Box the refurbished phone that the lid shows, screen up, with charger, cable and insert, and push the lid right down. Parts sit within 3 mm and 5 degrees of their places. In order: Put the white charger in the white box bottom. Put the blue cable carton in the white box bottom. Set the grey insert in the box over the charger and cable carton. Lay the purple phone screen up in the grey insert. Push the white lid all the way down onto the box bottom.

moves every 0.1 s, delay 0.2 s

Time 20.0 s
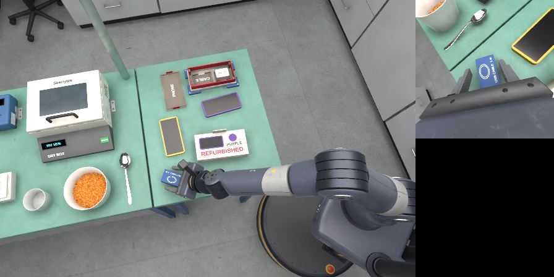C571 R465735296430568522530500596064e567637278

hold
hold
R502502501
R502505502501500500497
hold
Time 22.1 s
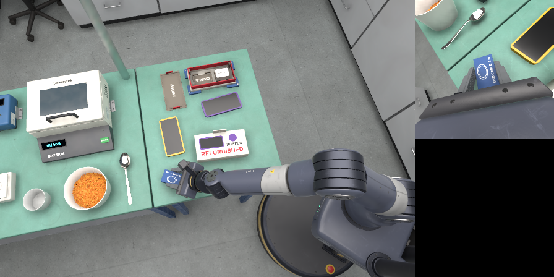C571 R465736297430568522530499595045e567638278

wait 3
R501492501
R502485504500500501500
R504478515499499504500
R507475526499498506500
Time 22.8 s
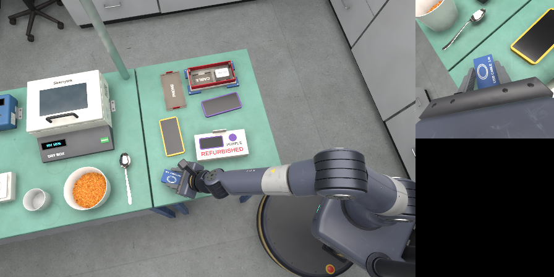C571 R465734297430568522530499595045e567638278

R508478532499497506500
R508484530500497505500
R506489524500498504500
R505492519500498503500
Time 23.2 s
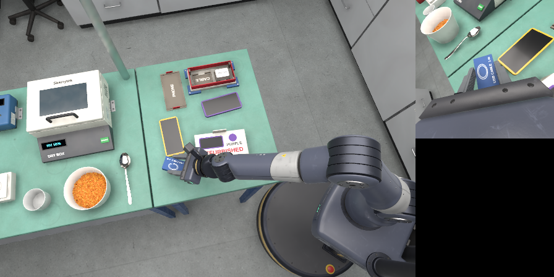C571 R468725308424562519527503596045e573633284

R507491530500497505500
R511487545499496507500
R514487552499495507500
R514488552499494507500
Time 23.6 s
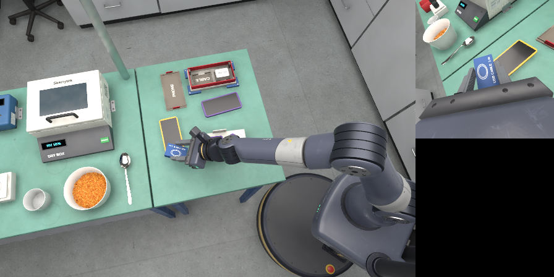C571 R470722320419557516522504597045e576631290

R514490552499493506500
R514492551499492504500
R514494552499491502500
R514495552499491501500
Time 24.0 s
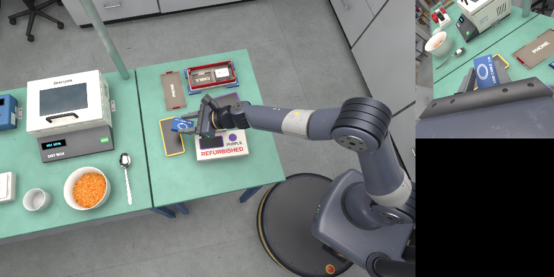C571 R475717340414550509514507599045e580633304

R515497552500491500500
R516499551502491498500
R516501552503490495500
R516503551504490493500
